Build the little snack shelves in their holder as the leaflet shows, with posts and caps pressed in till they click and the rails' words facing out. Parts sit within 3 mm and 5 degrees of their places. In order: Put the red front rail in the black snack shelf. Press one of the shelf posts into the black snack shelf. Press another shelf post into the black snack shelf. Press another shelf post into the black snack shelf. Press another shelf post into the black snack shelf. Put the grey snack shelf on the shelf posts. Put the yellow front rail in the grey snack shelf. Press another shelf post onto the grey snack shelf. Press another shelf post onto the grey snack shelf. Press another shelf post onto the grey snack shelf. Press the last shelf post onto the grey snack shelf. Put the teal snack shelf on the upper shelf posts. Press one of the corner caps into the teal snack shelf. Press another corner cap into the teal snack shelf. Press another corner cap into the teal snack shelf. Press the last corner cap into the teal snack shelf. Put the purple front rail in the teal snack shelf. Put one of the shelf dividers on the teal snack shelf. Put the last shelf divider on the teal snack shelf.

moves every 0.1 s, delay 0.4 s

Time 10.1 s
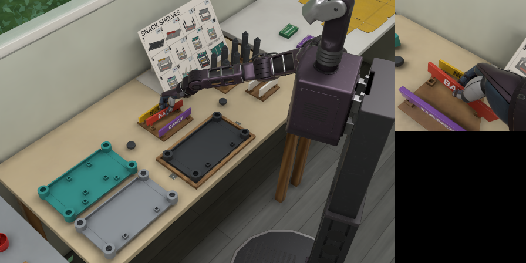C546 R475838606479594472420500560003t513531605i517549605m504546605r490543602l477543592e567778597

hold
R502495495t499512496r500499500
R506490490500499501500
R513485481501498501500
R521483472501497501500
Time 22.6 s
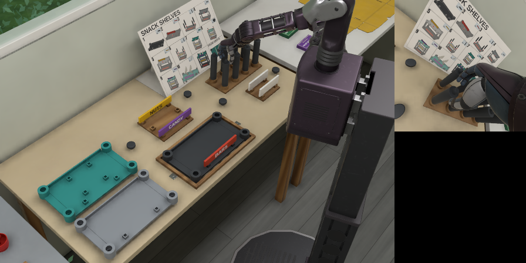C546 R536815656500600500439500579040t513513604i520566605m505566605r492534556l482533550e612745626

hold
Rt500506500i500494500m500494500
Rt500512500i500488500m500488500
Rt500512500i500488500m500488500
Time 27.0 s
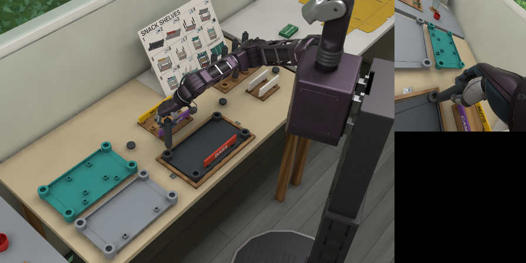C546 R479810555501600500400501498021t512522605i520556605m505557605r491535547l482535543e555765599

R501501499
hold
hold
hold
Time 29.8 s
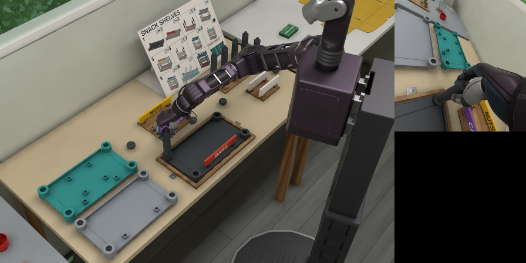C546 R479819554500600500400500495020t512523604i521555605m505557605r492536547l482535543e556769596

R501498499
R500495499
R500495499
R501495499
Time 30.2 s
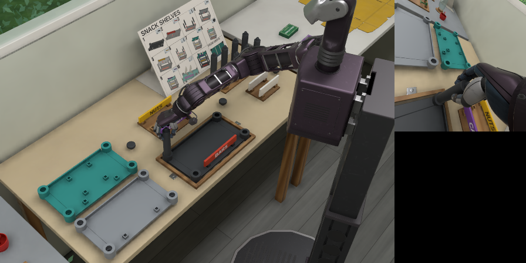C546 R479819554500600500400500495020t512523604i521555605m505557605r492536547l482535542e556769596

hold
hold
hold
R500500499
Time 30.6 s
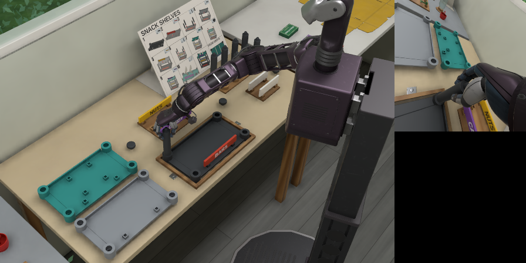C546 R479818554501600500400501495020t512523604i521554605m505556605r492536547l482535542e556768597

R500501499t503523492i498490497m500489496
R500501498t501508498i499496499m500496499
Rt500499500i500501500m500501500
Rt500497500i500503500m500503500
Rt500495500i500505500m500505500
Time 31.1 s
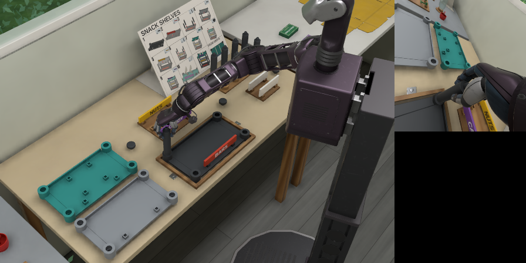C546 R479818554500600500400500495020t512523604i521555605m505556605r492536547l482535542e556769597

Rt501493500i500507500m500507500r500500503l500499501
Rt501496500i500505500m500504500r500499503l500499504
Rm501500500r500498506
Ri499500500r500499504l501499505
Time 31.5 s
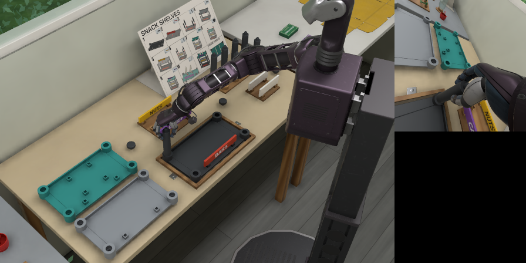C546 R479818554500600500400500495027t512520604i521558605m505560605r492536547l482535542e556769597

R501495499r500500503
R501488499t500501500r500500502l500499503e498492504
R500477499e496487507
R500469499t500497500i500503500m500504500r500500502l500500501
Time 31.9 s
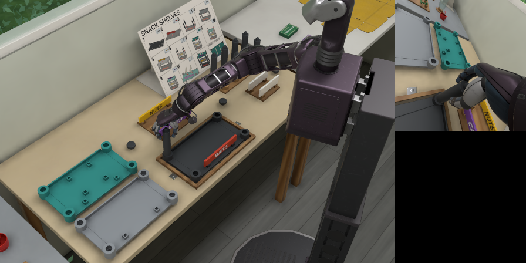C546 R479818554500600500400500495035t513516604i520563605m505563605r492534552l482533547e556769597

R499466499500496500500r500500501
R498468498500493500500i500503500
R497475498500493500500
R498482499500495500500
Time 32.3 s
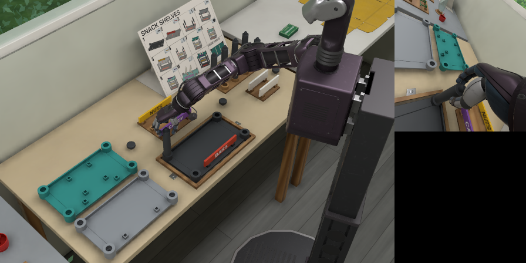C546 R479811554500600500400500495035t513516604i520563605m506563605r492534554l482532550e555765599

R499490499500497500500
hold
hold
hold
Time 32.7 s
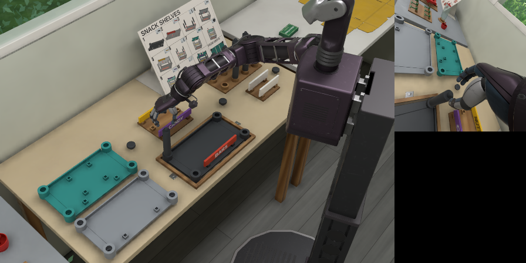C546 R478801554500600500401500487040t513513604i520566605m506566605r492534555l482533550e553759601

R500501501
R501505512501501498500e504496506
R504513533501503496500e511491515
R509521560501507494500e520486525
R516525587500511493500e531483533
R525524610500515494500e540479537
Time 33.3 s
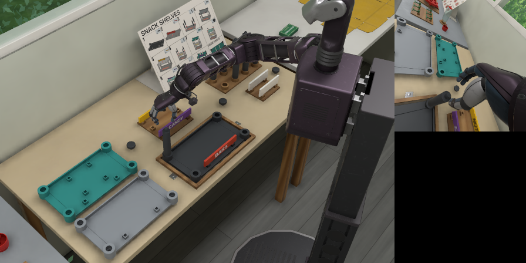C546 R478800555500600500401500486040t513513604i520566605m506566605r492534555l482533550e553759602

R535519626499519496500e548475537
R548512636499523498500e554473534
R558503635500526502500e557475528
R566495627502526505500e557476522
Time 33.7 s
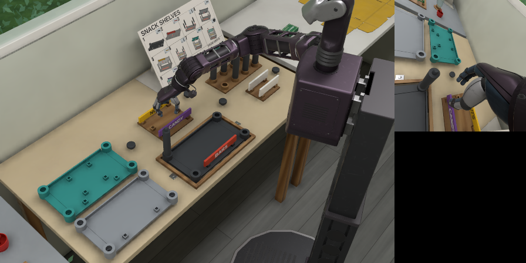C546 R482808581509600500400509496040t513513604i520566605m506566605r492534555l482533550e564752613

R567490611504525506500e552479515
R561488587504521506500e543485509
R546489559504515505500e530489505
R527493532503508503500
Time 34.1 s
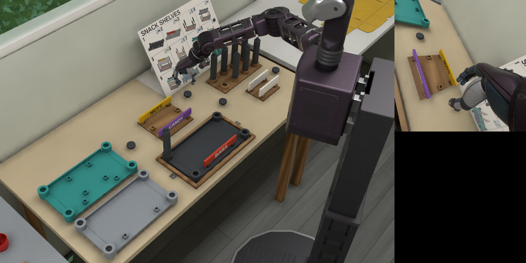C546 R501813633509600496404509528040t513513604i520566605m506566605r492534555l482533550e586742625

R510496511
hold
hold
hold
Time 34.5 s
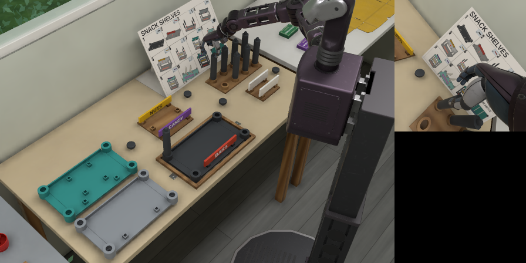C546 R523809666500600499414500551040t513513604i520566605m506566605r492534555l482533550e599737628

hold
R500506499
R500513498
R500522498
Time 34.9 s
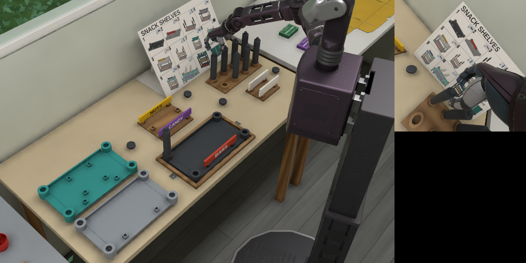C546 R524808667500600500415500552040t513513604i520566605m506566605r492534555l482533550e599737628

R499527498
R500526498
R500520498
R500510499
hold
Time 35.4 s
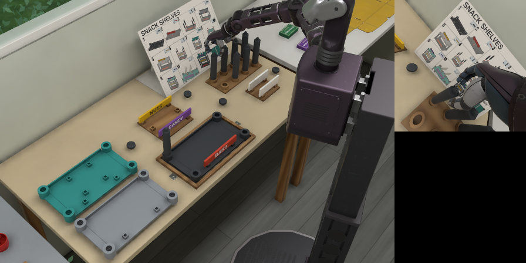C546 R524814667500600500415500552040t513513604i520566605m506566605r492534555l482533550e596741627

hold
Rt500507500i500494500m500494500
R501499498t500513500i500488500m500488500
Ri500488500m500488500
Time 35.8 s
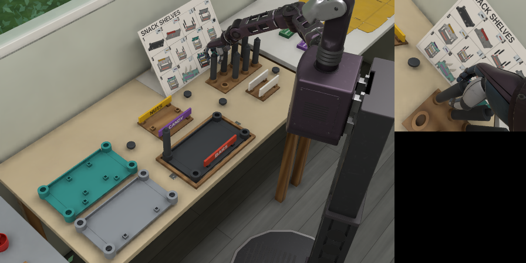C546 R524822667500600500415500552040t513513604i520566605m506566605r492534555l482533550e594744626

Rt500506500i500494500m500494500
Rt501505499i500498499m500499499
Rt501511496i499497498m499497497r500500498l500500498
R500498498t501515495i499494498m499495497l501500498
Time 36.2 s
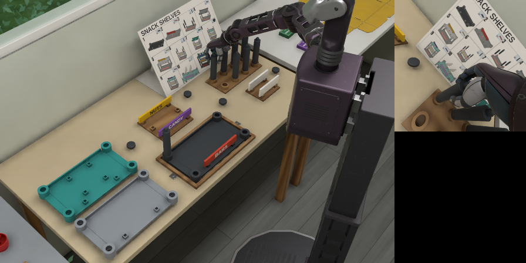C546 R524822667500600500415500552023t513521605i520557606m506557606r492534555l482533550e594744626

R500493498r500500498
R500488498t501514496i499491498m500492498r500500498l501501498
R500485499r500500498
R500486498r500500498l500500498
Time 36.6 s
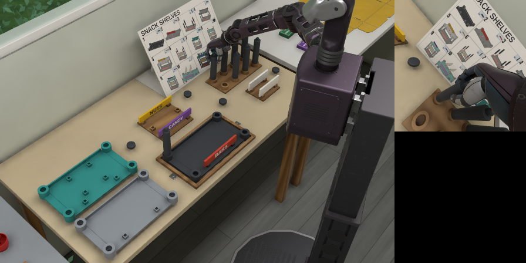C546 R524822667500600500415500552022t513523604i520557605m505557605r492534554l482533548e594744626

R500490498r500500498l500500498
hold
Rr500500498l500500498
hold
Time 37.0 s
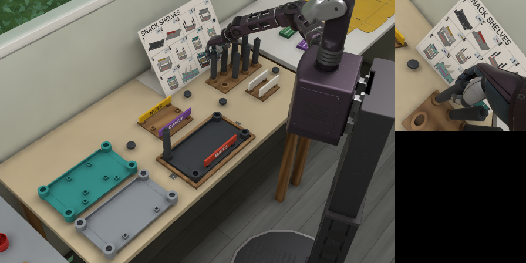C546 R524817667500600500415500552021t513523604i520557605m505557605r492534551l483533546e596742627

Rr500501498l500501499
R500498496500499500500
R498497492500497500500
R495495482500494500500
R491495468500492500500r499501499l500501499
R488495454500490500500
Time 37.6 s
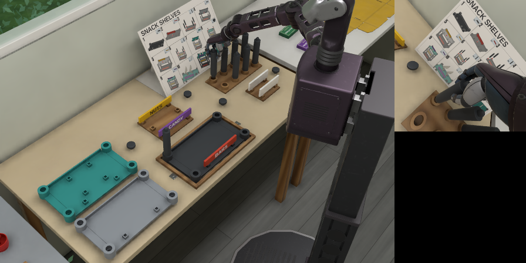C546 R524816667500600500415500552021t513523604i520557605m505557605r492535548l482534544e596741627

R487495446500490500500e505494501
R487495441500489501500e502496501
R487496440500489501500
R488497440499488500500
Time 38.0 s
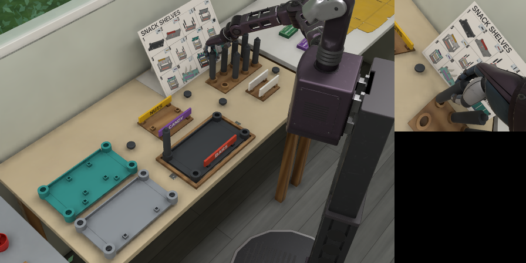C546 R521815659500600500410500544021t513523604i520557605m505557605r492536548l482535543e598740627

R489497440499488500500
R490497440499488500500
R490497439500489500500
R490497439500488500500
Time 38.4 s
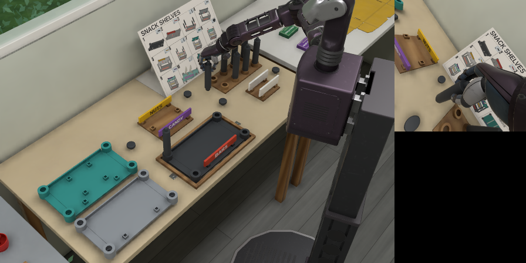C546 R516813636499600500405499531021t513523604i520557605m505557605r491536547l482535543e598739627

R491497439500488501500e482506497
R492497440499488501500
R492497440499489500500
R493497439500489500500
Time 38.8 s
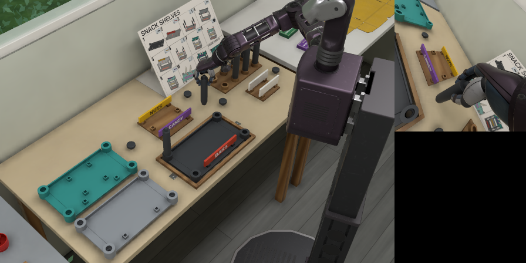C546 R512812613499600500401499516021t513523604i520557605m505557605r491536547l482535543e594742626

R493497438500489500500
R494497439500489501500e470511488
R495498440499489500500e467510485
R496498440500490500500e466511482
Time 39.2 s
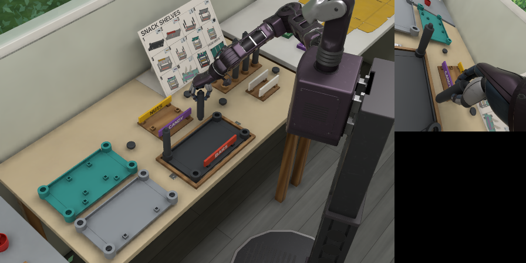C546 R509811590499600499400499500021t513523604i520557605m505557605r491536547l482535543e585746624

R496498440500490500500e465513479
R496498439500491501500e464514475
R497499440500491501500
R498500445500491500500
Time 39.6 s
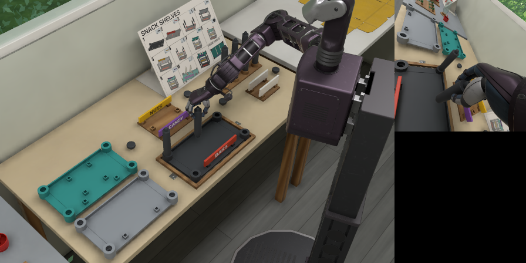C546 R506810567498600499401498485021t513523604i520557605m505557605r491536547l482535543e572750618

R499502453500492500500
R499503465500494500500
R500504479499495500500
R500504490499496500500
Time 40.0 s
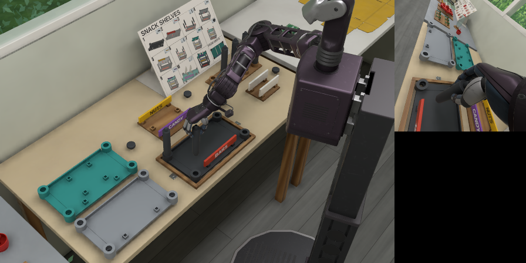C546 R505810543498600499404497473021t513523604i520557605m505557605r491536547l482535543e559756608

R501504496
R501503498
hold
hold
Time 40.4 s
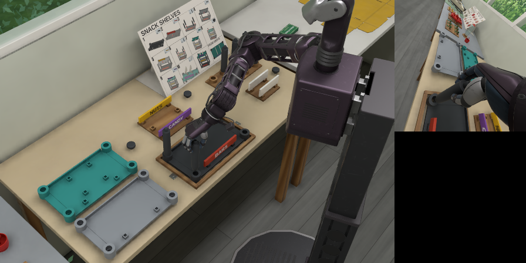C546 R504811531498600498406498465021t513523604i520557605m505557605r491536547l482535543e554759602

R500500499
hold
hold
R501502499501500500500
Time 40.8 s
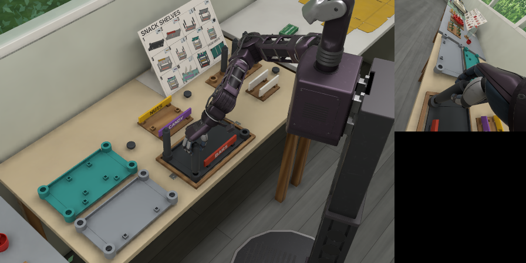C546 R504812531498600498407498464021t513523604i520557605m505557605r491536547l482535543e554759602

R501505499
R501507498
R501507498
R501506499
R501505499
R500503499e499498500
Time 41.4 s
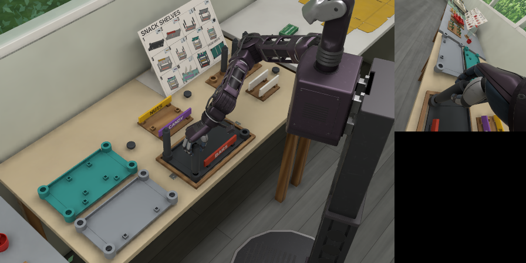C546 R505814531498600499407498464021t513523604i520557605m505557605r491536547l482535543e554760602

hold
hold
hold
R501503499t501516495i498490497m500491496
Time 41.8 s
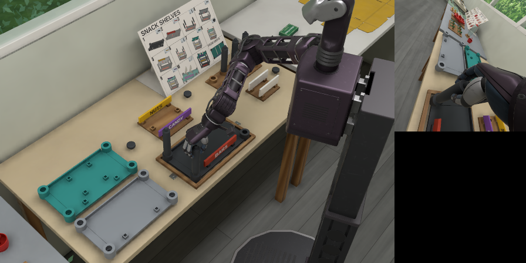C546 R505816531498600499407498464021t513523604i520557605m505557605r491536547l482535543e555761601

R501506499t502525490i498485495m500487494
R500509499t502527490i498484495m500486494
R500510499
R500510499t503528489
R501511499
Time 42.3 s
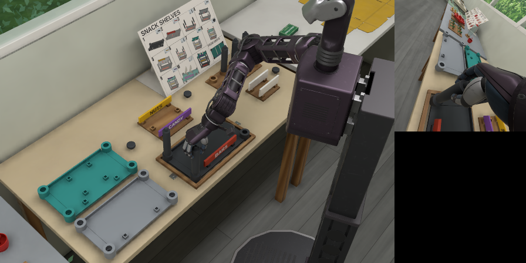C546 R505817531498600499407498464021t513523604i520556605m505556605r491536547l482535543e555761601

R501511499
R500509500
R500503500
R500497500
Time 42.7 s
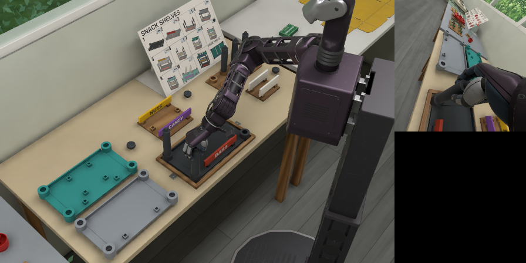C546 R505819531497600498407497464020t512523604i520555605m506556605r491536547l482535543e555762601

R500495500
R500495499
R501495499
hold
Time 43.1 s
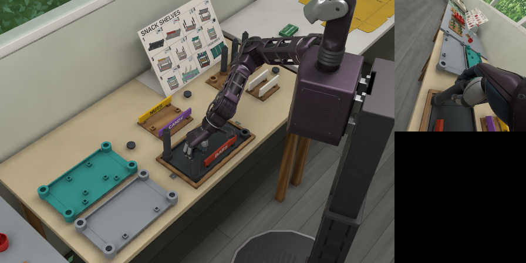C546 R505819531498600499407497464020t512523604i520555605m506556605r491536547l482535543e555762601

hold
hold
R500500498
R500502498t503522493i498489497m499489496
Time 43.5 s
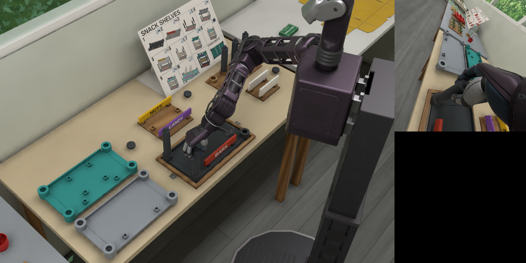C546 R505818531498600499407498464020t512523604i520555605m506556605r491536547l482535543e555762601

Rt501508498i499496499m499496499
Rt500499500i500501500m500501500
Rt500497500i500503500m500503500
Rt500495500i500505500m501505500
Rt500494500i500506500m500506500r500500501l500499503
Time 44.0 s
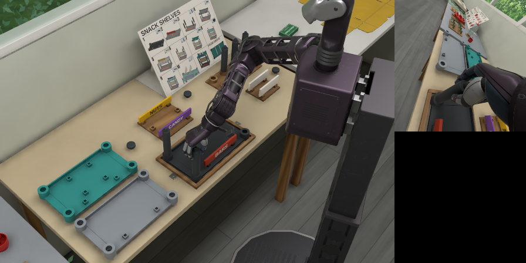C546 R505818531498600499407498464021t512523604i520556605m506556605r491536547l482535543e555762601

Rt501496500i500504500m500503500r500498505
Rt501499500m499501500r500499504l501498505
R500499499l500500503
R501493499r500499503l500500502
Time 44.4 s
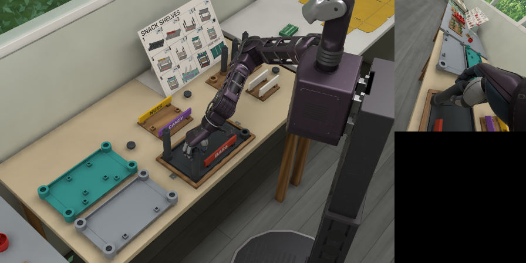C546 R505818531498600499407498464029t512518604i520560606m506560605r491536547l482535543e555762601

R500485499t500497500i499503500m500503500l500500501
R500474499r500499503l500500501
R500467499e492479505
R501470499500499500500i500501500l501500501
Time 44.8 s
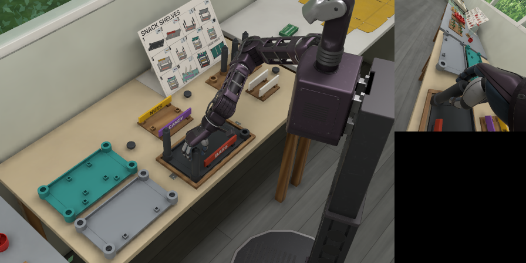C546 R505818531498600499407498464034t513516604i520563606m505563605r491535552l482534547e555762601

R500478500
R500489499500499500500
R500495499l500499501
hold
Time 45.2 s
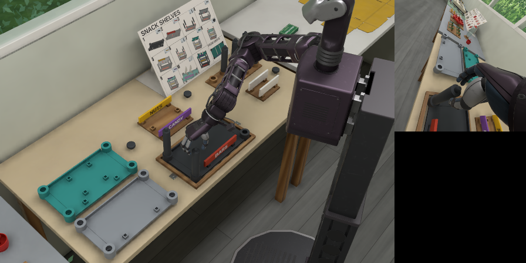C546 R505808531498600499407498464040t512513604i520565606m506566605r491533555l481534549e553755603

hold
R500500499
R499502506501502499500
R495507523502507498500e506493509
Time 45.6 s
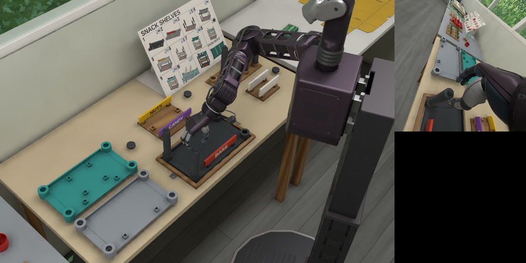C546 R505804531498600498407497463040t512513604i520566606m506566605r491533555l482533550e552753604

R490513548504514496500e513487518
R488517576505523495500e522481526
R491518603506531494500e532476532
R498515627506539495500e542472535
R511509644505544497500e551471534
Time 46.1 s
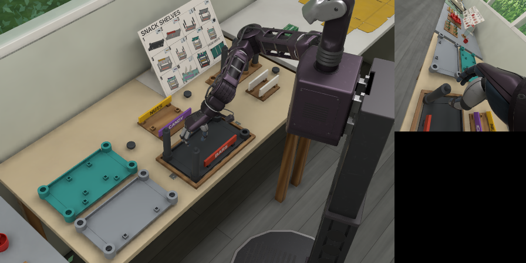C546 R503806540500600501404501471040t512513604i520566606m506566605r491533555l482533550e555751607

R528502652504548499500e559471531
R546496651503550501500e563473525
R562492643502550504500e564479518
R572490625502547506500e563484511
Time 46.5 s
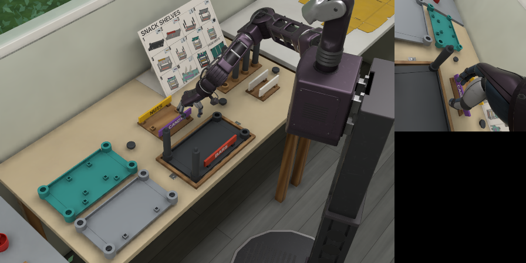C546 R502812588509599505402508520040t512513604i520566606m506566605r491533555l482533550e570741620

R576491603501542506500e556487506
R571493578501534506500e548493501
R557495554501526505500e537497499
R537496531501516503500e522497499
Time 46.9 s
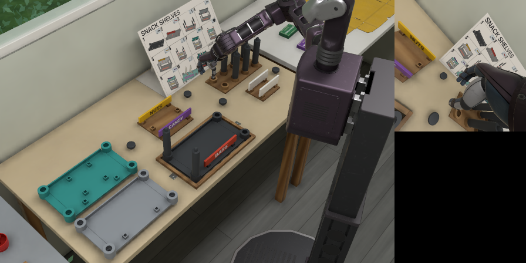C546 R524810644507600501435504576040t512513604i520566606m506566605r491533555l482533550e595732628

R518498513501508501500
hold
hold
R499500499
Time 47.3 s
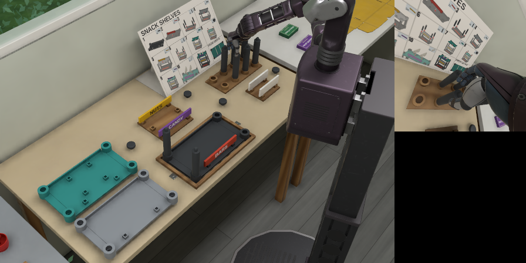C546 R547808668500600499468501595040t512513604i520566606m506566605r491533555l482533550e610730628

hold
R500502499
R500507499
R499515499e493508500
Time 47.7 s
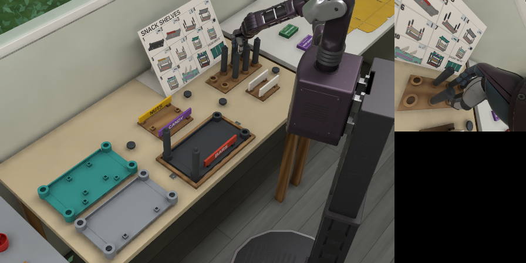C546 R548808669500600500470500595040t512513604i520566606m506566605r491533555l482533550e611730628

R499524498
R499528498
R500523499
R500516499
